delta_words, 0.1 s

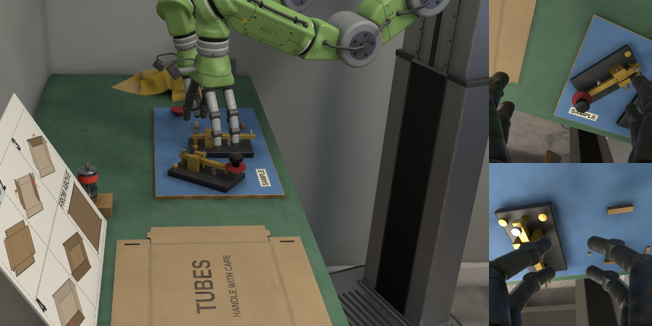R -62 609 1582, 28 96 0, 0 0 100, 37, tips 18 -27 145, 18 26 145, -18 26 145, -18 -26 145. L -39 539 1290, 0 100 0, -45 0 89, 126, tips 18 74 147, 18 -74 147, -18 -74 147, -18 74 147. Base. Camera 705, 2 43 90, 100 -5 0

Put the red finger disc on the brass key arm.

R left 26 down 1 away 54 tipleft 6 open 6t500497501i500504501m500504501r500496501 L away 1 tipaway 0 B500500500
